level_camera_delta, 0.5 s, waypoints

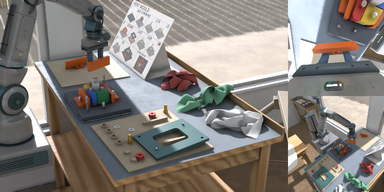R -209 713 1828, 0 100 1, -68 1 -73, 43. Base. Camera 1674, 0 43 90, 100 0 0

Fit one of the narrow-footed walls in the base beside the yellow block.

R480495418500541500490 B500500500
